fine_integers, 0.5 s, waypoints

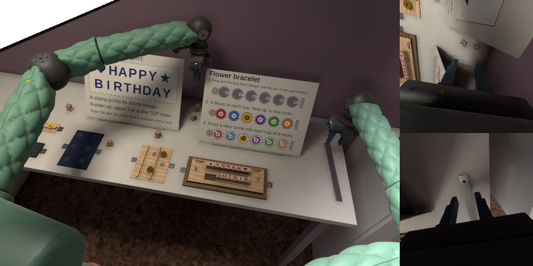R 841 -666 866, 0 0 -100, 12 -99 0, 36. L 895 -84 1005, -8 0 -100, 99 7 -8, 36. Camera 58 -281 1724, 62 13 -78, 24 -97 3
84060,-66631,86611,-31325,-1924,-53,3578,89522,-8361,100530,-21034,-22506,809,3578

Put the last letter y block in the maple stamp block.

84062,-66638,86606,-31330,-1926,-46,3578,92980,-10145,87625,-23095,-25164,-555,3578
